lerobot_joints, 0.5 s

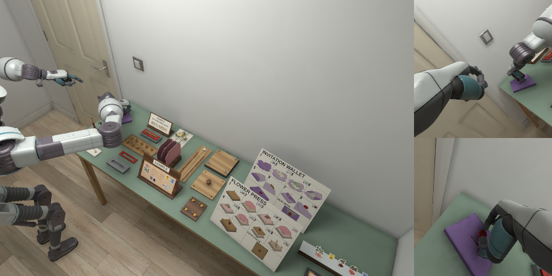R joints 113 25 -99 91 47 -65 75, 837 33 28, 0 -1 -100, 100 7 0, 10, tips 24 35 133, 26 76 135, 8 55 83. L joints 109 75 -68 144 48 -74 62, 600 235 294, 33 1 -94, -93 15 -32, 0, tips 45 -96 117, 40 -136 150, 8 -50 80. Torso joints 406. Base. Camera 94 -1451 1466, 51 45 -73, 69 -72 4
{"right_j1.pos": 112.6, "right_j2.pos": 24.7, "right_j3.pos": -99.3, "right_j4.pos": 90.7, "right_j5.pos": 46.8, "right_j6.pos": -64.5, "right_j7.pos": 75.1, "right_grip.pos": 8, "right_thumb_x.pos": 24.2, "right_thumb_y.pos": 35.4, "right_thumb_z.pos": 133.5, "right_index_x.pos": 26.4, "right_index_y.pos": 76.2, "right_index_z.pos": 135.5, "right_middle_x.pos": 8.3, "right_middle_y.pos": 54.6, "right_middle_z.pos": 83.0, "left_j1.pos": 108.9, "left_j2.pos": 75.0, "left_j3.pos": -67.7, "left_j4.pos": 144.0, "left_j5.pos": 47.6, "left_j6.pos": -74.0, "left_j7.pos": 62.4, "left_grip.pos": 0, "left_thumb_x.pos": 44.5, "left_thumb_y.pos": -95.9, "left_thumb_z.pos": 117.1, "left_index_x.pos": 40.1, "left_index_y.pos": -136.3, "left_index_z.pos": 149.6, "left_middle_x.pos": 7.6, "left_middle_y.pos": -49.6, "left_middle_z.pos": 80.3, "t1.pos": 406.3, "forward.pos": 0.0, "left.pos": 0.0, "turn_left.pos": 0.0}

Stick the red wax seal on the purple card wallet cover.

{"right_j1.pos": 112.1, "right_j2.pos": 24.5, "right_j3.pos": -99.6, "right_j4.pos": 90.5, "right_j5.pos": 46.2, "right_j6.pos": -64.3, "right_j7.pos": 74.9, "right_grip.pos": 5, "right_thumb_x.pos": 24.1, "right_thumb_y.pos": 37.0, "right_thumb_z.pos": 132.3, "right_index_x.pos": 27.4, "right_index_y.pos": 72.1, "right_index_z.pos": 133.4, "right_middle_x.pos": 8.3, "right_middle_y.pos": 54.7, "right_middle_z.pos": 82.9, "left_j1.pos": 108.9, "left_j2.pos": 75.0, "left_j3.pos": -67.7, "left_j4.pos": 144.0, "left_j5.pos": 47.6, "left_j6.pos": -74.0, "left_j7.pos": 62.4, "left_grip.pos": 0, "left_thumb_x.pos": 44.5, "left_thumb_y.pos": -95.8, "left_thumb_z.pos": 117.1, "left_index_x.pos": 40.0, "left_index_y.pos": -135.4, "left_index_z.pos": 149.7, "left_middle_x.pos": 7.6, "left_middle_y.pos": -48.9, "left_middle_z.pos": 80.8, "t1.pos": 406.3, "forward.pos": 0.0, "left.pos": -0.2, "turn_left.pos": 0.0}
